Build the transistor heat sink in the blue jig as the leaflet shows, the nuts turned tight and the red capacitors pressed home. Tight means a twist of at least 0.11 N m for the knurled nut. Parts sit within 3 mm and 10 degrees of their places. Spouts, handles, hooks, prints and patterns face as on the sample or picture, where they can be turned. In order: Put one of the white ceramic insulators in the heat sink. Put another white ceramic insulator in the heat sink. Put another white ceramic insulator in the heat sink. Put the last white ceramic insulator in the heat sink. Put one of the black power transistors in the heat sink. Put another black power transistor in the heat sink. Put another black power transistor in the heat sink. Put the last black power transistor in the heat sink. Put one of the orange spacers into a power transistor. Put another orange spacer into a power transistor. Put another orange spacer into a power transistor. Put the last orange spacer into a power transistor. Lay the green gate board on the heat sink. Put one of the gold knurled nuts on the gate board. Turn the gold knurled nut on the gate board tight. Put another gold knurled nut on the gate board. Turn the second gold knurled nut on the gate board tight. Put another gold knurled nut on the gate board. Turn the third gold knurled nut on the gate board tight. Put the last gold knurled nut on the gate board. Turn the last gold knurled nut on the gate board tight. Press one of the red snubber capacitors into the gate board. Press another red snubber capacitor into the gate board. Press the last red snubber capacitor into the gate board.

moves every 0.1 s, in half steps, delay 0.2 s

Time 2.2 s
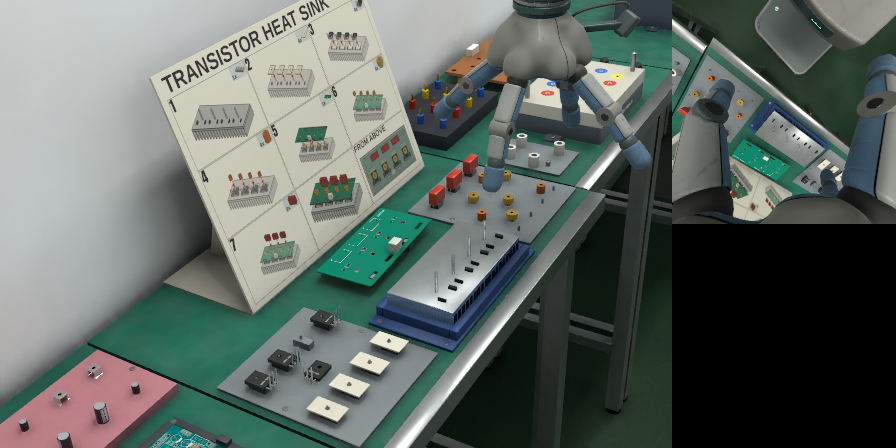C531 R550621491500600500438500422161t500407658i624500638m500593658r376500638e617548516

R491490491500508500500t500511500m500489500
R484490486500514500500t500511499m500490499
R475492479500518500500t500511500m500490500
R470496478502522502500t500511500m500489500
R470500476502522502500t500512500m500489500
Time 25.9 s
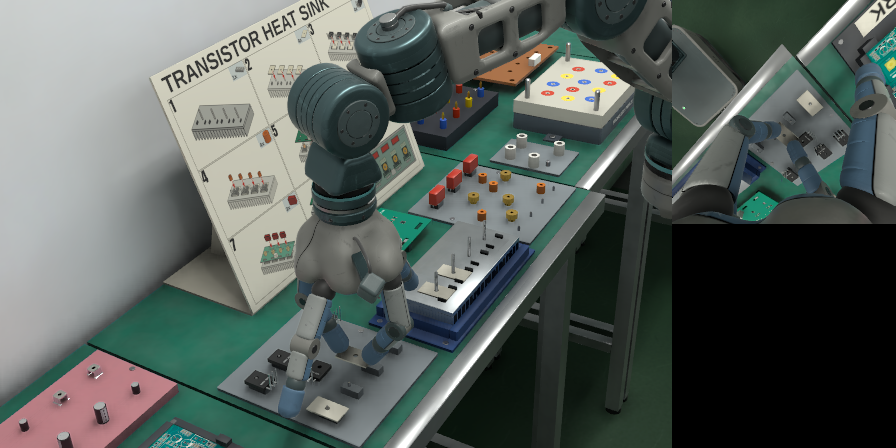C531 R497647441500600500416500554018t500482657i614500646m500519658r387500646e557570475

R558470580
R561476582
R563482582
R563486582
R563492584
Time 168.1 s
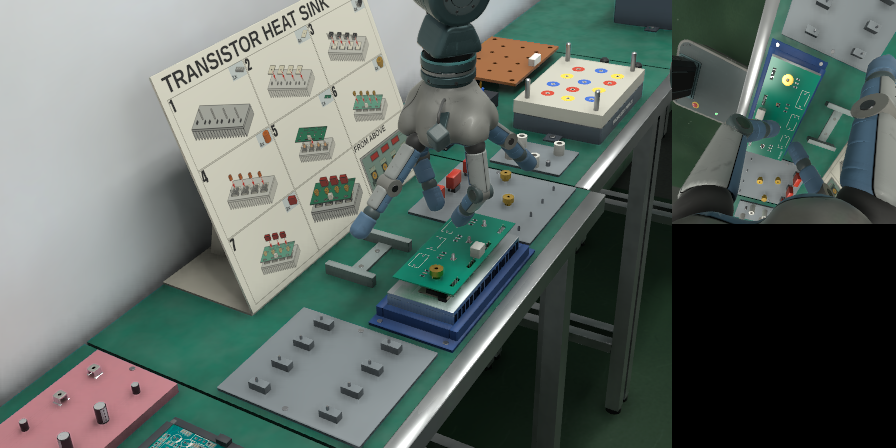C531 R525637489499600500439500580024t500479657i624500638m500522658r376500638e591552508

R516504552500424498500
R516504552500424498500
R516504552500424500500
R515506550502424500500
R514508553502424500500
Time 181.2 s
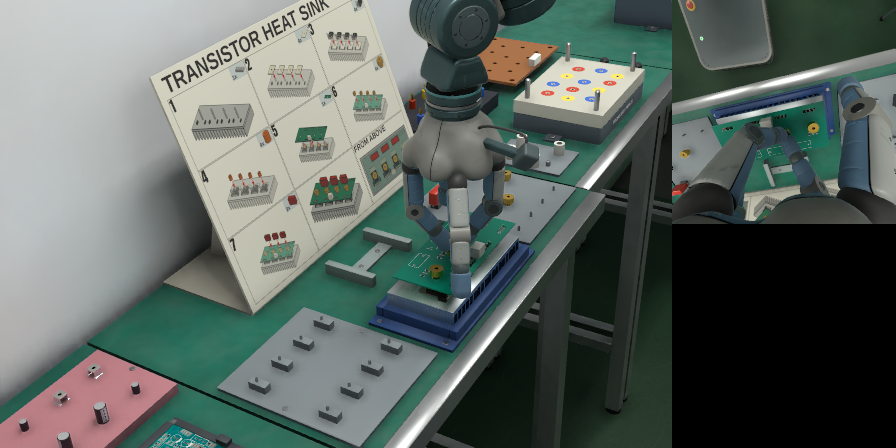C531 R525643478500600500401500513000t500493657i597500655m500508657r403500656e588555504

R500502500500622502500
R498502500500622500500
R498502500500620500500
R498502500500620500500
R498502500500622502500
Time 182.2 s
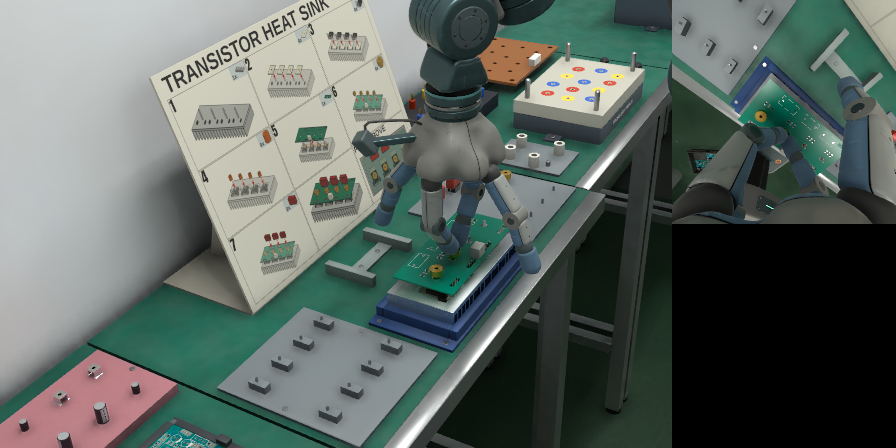C531 R525643478500600500568500573000t500493657i597500655m500508657r403500656e588554504

Rt500494500i522500486m500506500r481500488
R500500500500500500500i516500489r486500490
Ri510500492r491500492
hold
Ri502500498
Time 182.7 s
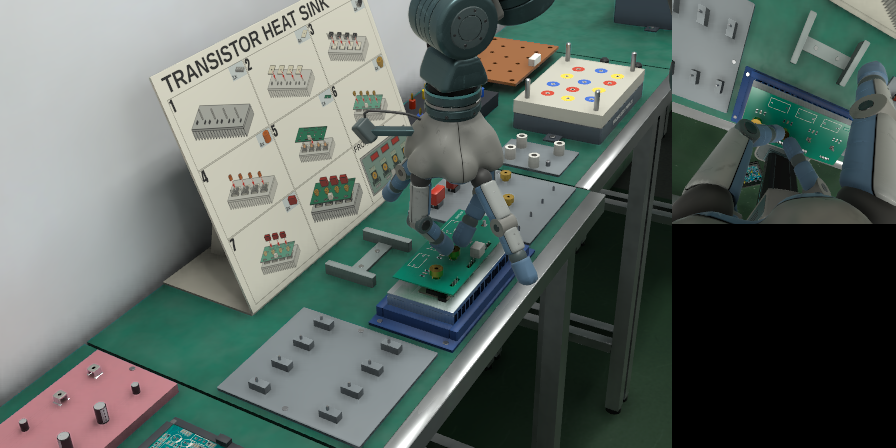C531 R525643478500600500582500557006t500487657i620500642m500512657r381500643e588554504

hold
hold
R500500500500454500500
R500500500500408500500
R500500500500386500500
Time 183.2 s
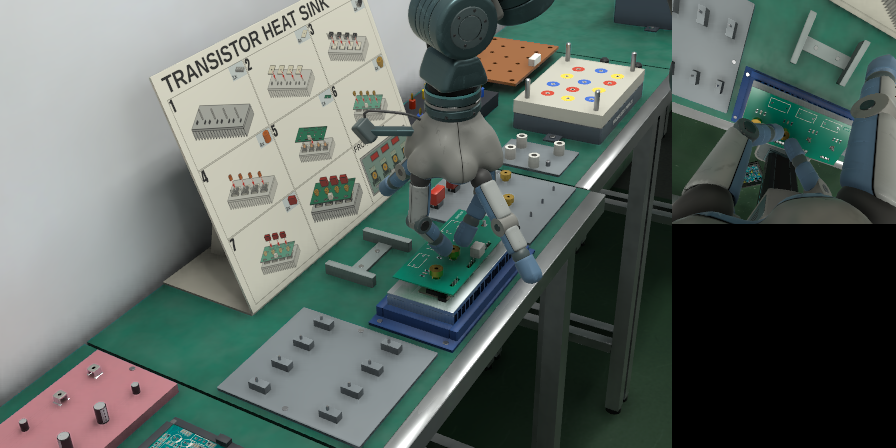C531 R525643478500600500580500559008t500486657i624500638m500513657r376500638e588554504

R500500500500384500500
R500500500500384500500
R500500500498384500500
R500500500498386500500
R500498502500386500500e500508502
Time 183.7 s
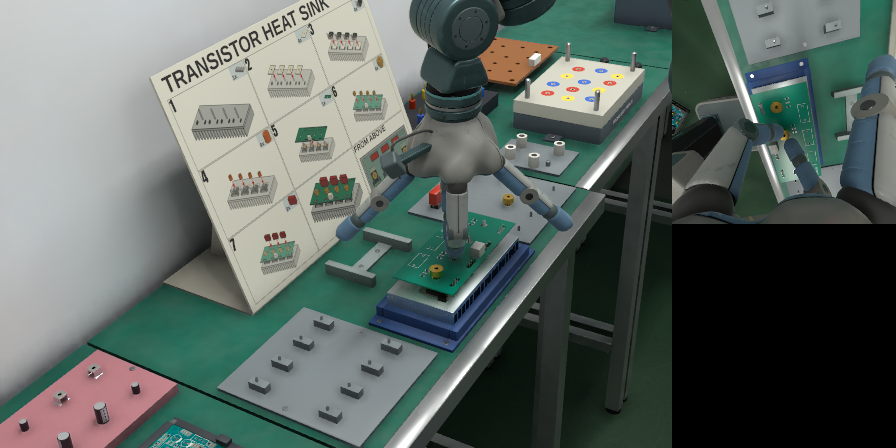C531 R525643478500600500491500600008t500486657i624500638m500513658r376500638e588554504

R500498500500384500500
R500500500500384500500
R500500500500384500500
R500500500502386500500
R500500500500386500500
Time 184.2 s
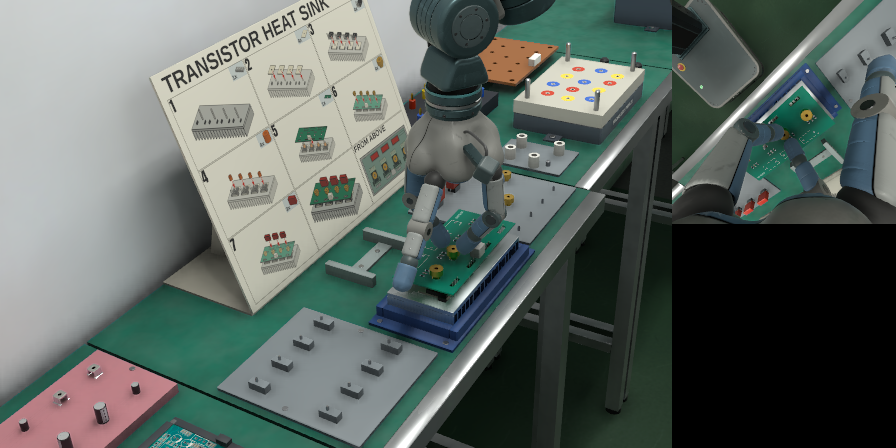C531 R525643478500600500409500542008t500486657i624500638m500513658r376500638e589555505

R500500500500386500500
R500500500500384500500
R500500500500384500500
R500500500500386500500
R500500500502386500500
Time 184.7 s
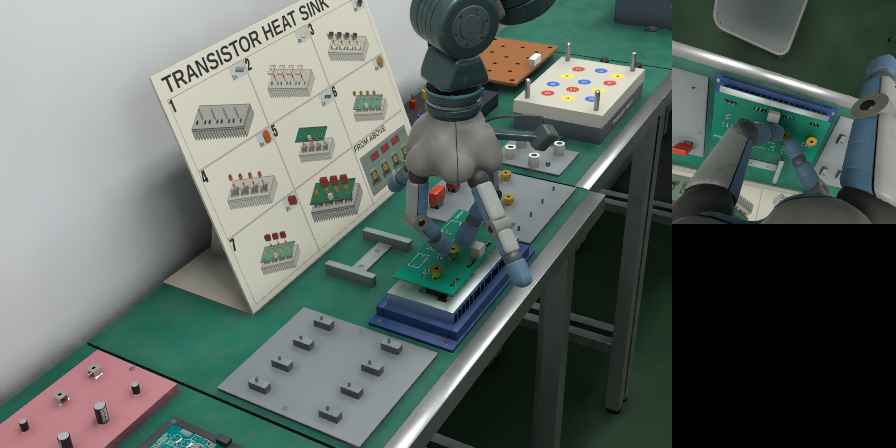C531 R525643478500600500418500443008t500486657i624500638m500513658r376500638e589554504

R500500500502384500500
R500500500500384500500
R500500500500386500500
R500500500500386500500e505508503
R500500498500384500500
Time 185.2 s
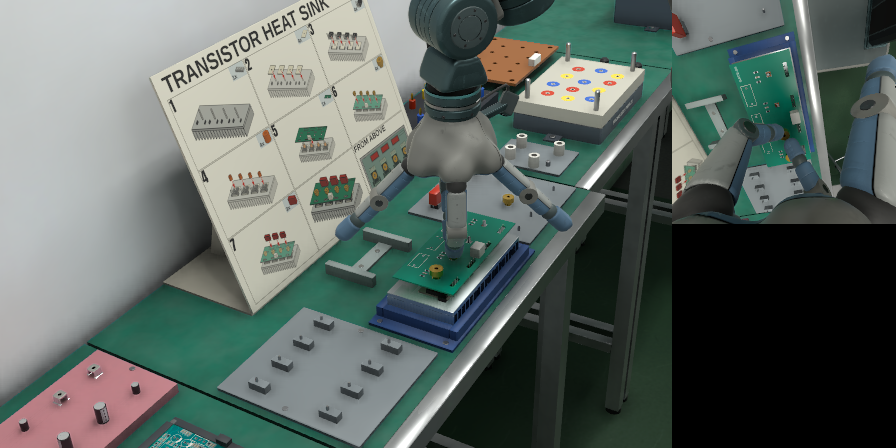C531 R525643478500600500508500400008t500486657i624500638m500513658r376500638e588554504

R502500502500384500500
R500500500500386500500
R500500500500386500500t500505500m500495500
R500500500500386500500
R500500500500392500500t500505500m500495500
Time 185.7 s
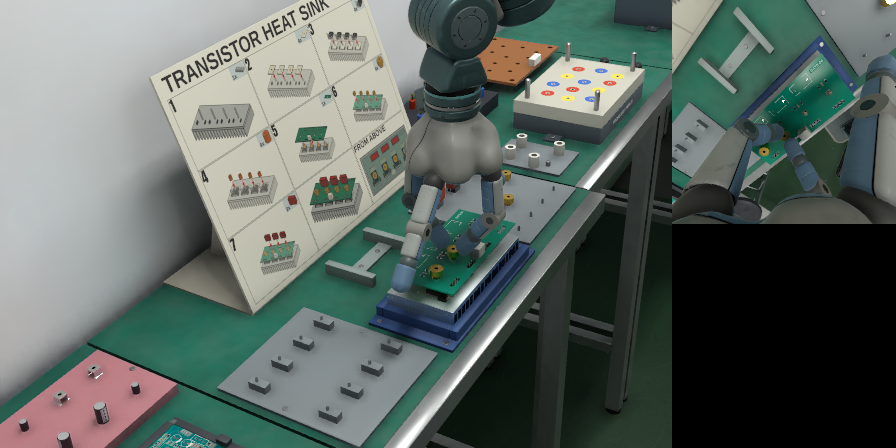C531 R525643478500600500585500447008t500486657i624500638m500513658r376500638e588555505

R500500500500430500500t500502500m500499500
Rt500504498i499500500m500494497r501500501
Rt500507496i496500503m500489494r504500503
Rt500508496i493500506m500487493r507500506
Ri493500505r507500506
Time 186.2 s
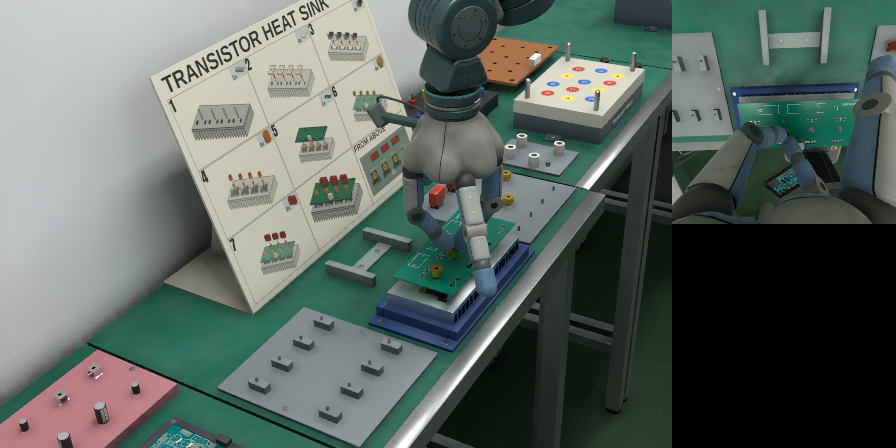C531 R525643478500600500598500517000t500492657i623500639m500508657r377500639e588555504

R500500500500524500500i493500505r507500505
R500502500500570500500i493500505r507500505
R500502500500602500500i493500505r507500505
R500502500500614500500i493500505r507500505
R500502500500616500500i493500504r507500505
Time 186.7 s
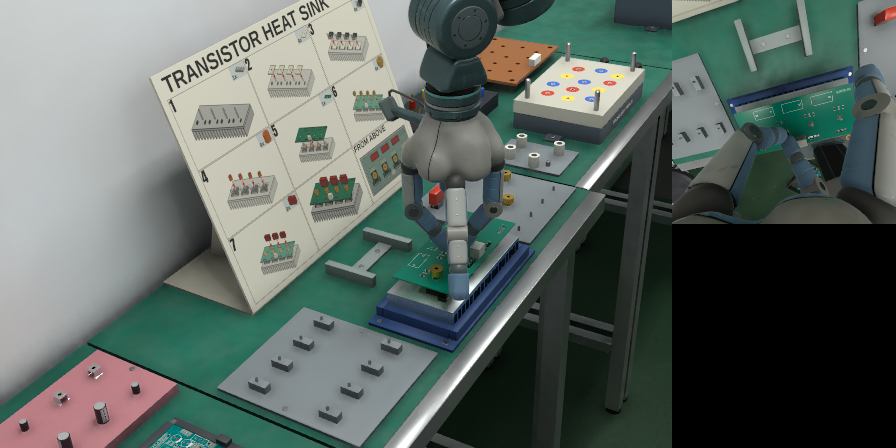C531 R525643478500600500599500485000t500492657i613500647m500508657r387500647e588555504

R500502500502616500500i493500504r507500504e504506501
R500502500502616500500i492500504r504500502
R500502500500616500500
R498502500500614500500t500507496i495500503r503500502
R498502500500614500500i496500502r504500502
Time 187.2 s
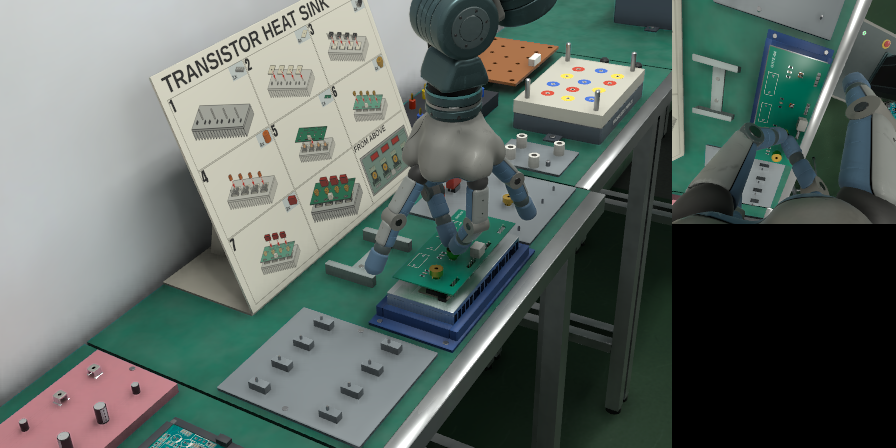C531 R525643478500600500546500411000t500493657i603500652m500508657r396500653e588555504

R498502500500616500500i497500502
R498500500500616502500r501500500
R498500500500616500500r502500501
R498502500500616500500r503500501
R500502500500616500500
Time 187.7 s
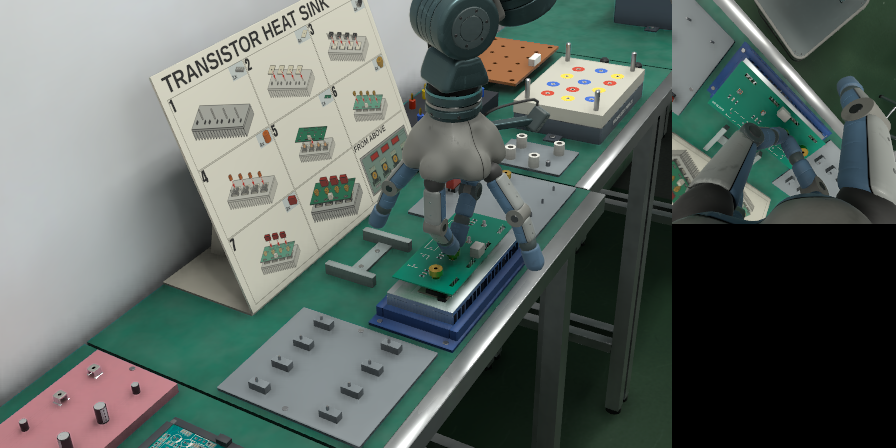C531 R525643478500600500438500421000t500493657i598500656m500508657r400500655e588555504

R500500502500616500500
R500500502500614500500
R500502502500614500500e500506502
R500502502500616500500
R500500502500616500500
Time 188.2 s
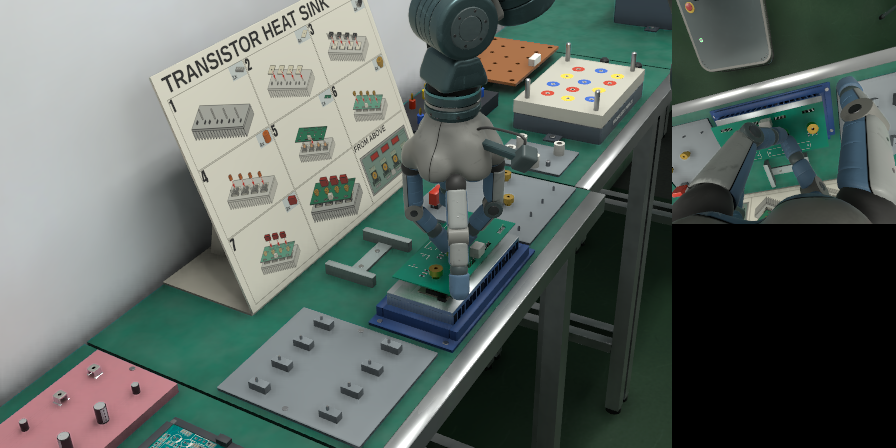C531 R525643478500600500401500514000t500493657i597500656m500507657r403500656e588554504

R500502500500616500500
R500502500500616500500
R500500500500616500500
R500500500500614500500
R502502500500614500500
